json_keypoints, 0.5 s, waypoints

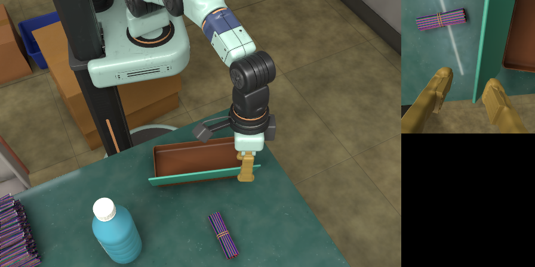R 181 -404 160, 1 -16 -99, 26 95 -15, 36. Camera 15 -726 803, 13 53 -84, 97 -23 0
{"arm": {"points": [179.7, -384.7, 278.5, 173.5, -430.7, 164.4, 188.0, -377.7, 155.8]}}

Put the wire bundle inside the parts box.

{"arm": {"points": [98.6, -436.7, 238.3, 110.0, -513.3, 136.1, 157.1, -437.4, 124.2]}}
